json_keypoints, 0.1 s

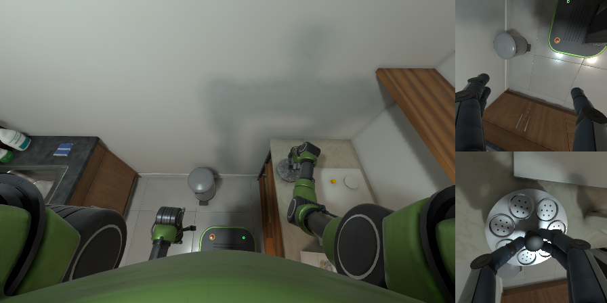R 529 -383 895, -20 -2 -98, -97 -15 20, 19, tips 0 -17 143, 12 19 146, -12 19 146. L 172 231 953, 28 9 -96, -96 -7 -28, 126, tips 0 75 145, 12 -74 147, -12 -74 147. Base. Camera 97 2 1822, 50 1 -87, 3 -100 0
{"right": {"points": [553.5, -380.3, 1013.0, 548.3, -380.1, 891.5, 510.5, -386.1, 899.4], "thumb": [0.0, -17.0, 143.5], "index": [11.5, 18.8, 145.8], "middle": [-11.5, 19.5, 145.6]}, "left": {"points": [138.9, 220.6, 1067.6, 102.1, 226.7, 932.2, 241.9, 236.2, 973.4], "thumb": [0.0, 75.2, 145.4], "index": [11.5, -74.0, 146.6], "middle": [-11.5, -74.0, 146.6]}, "base": [0.0, 0.0, 0.000]}

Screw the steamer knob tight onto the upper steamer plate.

{"right": {"points": [552.0, -387.4, 1008.8, 540.8, -386.1, 888.7, 517.1, -383.1, 893.5], "thumb": [0.0, 10.1, 129.0], "index": [11.5, -6.0, 135.1], "middle": [-11.5, -4.1, 135.7]}, "left": {"points": [139.5, 220.3, 1067.6, 102.5, 226.5, 932.2, 242.4, 236.0, 973.3], "index": [11.5, -74.1, 146.5], "middle": [-11.5, -74.1, 146.5]}, "base": [0.1, 0.0, 0.000]}
